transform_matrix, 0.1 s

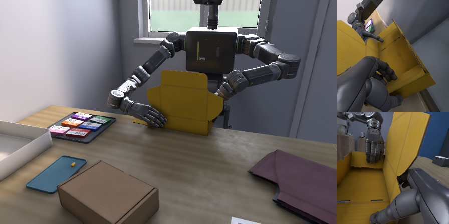R 558 -164 828, -29 58 -76, 47 78 42, 88, tips 34 -3 124, 21 100 126, 4 100 125, -12 100 122, -28 100 105. L 510 65 852, 1 -2 -100, 0 100 -2, 35, tips 15 -20 124, 21 -66 125, 4 -73 125, -12 -69 122, -28 -70 109. Base. Camera 1519 173 1321, -88 -26 -40, -28 96 0
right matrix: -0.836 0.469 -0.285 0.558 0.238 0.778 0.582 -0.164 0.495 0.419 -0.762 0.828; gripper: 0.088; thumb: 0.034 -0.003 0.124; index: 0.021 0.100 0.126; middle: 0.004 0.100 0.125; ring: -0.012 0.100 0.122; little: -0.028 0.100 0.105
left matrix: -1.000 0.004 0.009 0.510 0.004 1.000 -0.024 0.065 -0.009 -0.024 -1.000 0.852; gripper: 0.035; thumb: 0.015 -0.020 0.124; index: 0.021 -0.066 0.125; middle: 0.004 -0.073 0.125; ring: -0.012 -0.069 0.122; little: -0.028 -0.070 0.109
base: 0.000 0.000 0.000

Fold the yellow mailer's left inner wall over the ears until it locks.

right matrix: -0.848 0.454 -0.272 0.555 0.229 0.778 0.585 -0.165 0.478 0.433 -0.764 0.816; gripper: 0.096; thumb: 0.014 -0.017 0.120; index: 0.022 0.099 0.126; middle: 0.004 0.099 0.125; ring: -0.012 0.099 0.122; little: -0.028 0.100 0.104
left matrix: -1.000 0.008 0.003 0.511 0.008 1.000 0.001 0.066 -0.003 0.001 -1.000 0.838; gripper: 0.019; thumb: 0.016 -0.033 0.122; index: 0.021 -0.061 0.124; middle: 0.004 -0.071 0.124; ring: -0.012 -0.067 0.121; little: -0.028 -0.068 0.109
